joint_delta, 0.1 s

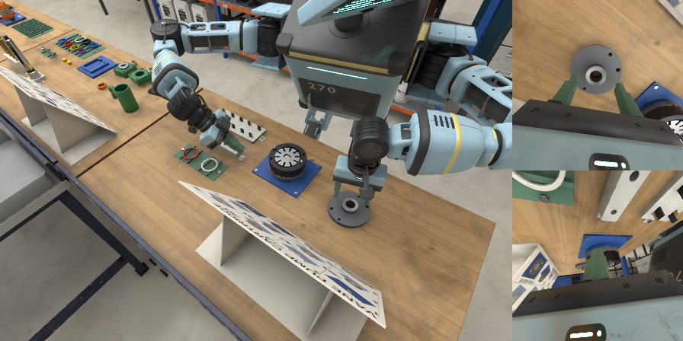R joints 133 67 -107 117 -51 62 -68, 414 -204 896, -18 64 -75, -97 -26 1, 0. L joints 131 39 -97 118 -85 86 -96, 444 148 888, 1 0 -100, 10 -100 0, 66. Torso joints 342. Base. Camera 908 151 1522, -54 -33 -77, -45 89 -7

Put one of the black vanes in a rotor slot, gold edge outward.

R503504500508497499505500 L502503501507500500504500 B482508471
